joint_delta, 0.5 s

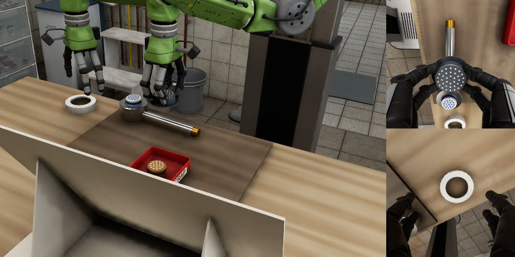R joints 28 -11 57 55 135 128 -137, 453 -391 945, -1 1 -100, -44 -90 -1, 116, tips 19 -66 147, 18 66 147, -18 66 147, -18 -65 147. L joints -45 27 5 76 127 138 -9, 435 -149 959, 0 1 -100, 100 -1 0, 35, tips 18 26 146, 18 -26 146, -18 -26 146, -18 26 146. Torso joints 842. Base. Camera 1170 334 1383, -76 -41 -51, -50 87 4

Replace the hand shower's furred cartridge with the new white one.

R519539443480540430511501t500500500i500500500m500500500r500499500 L431673422310615329682485t500489496i501518495m501517495r501483495 B500500500
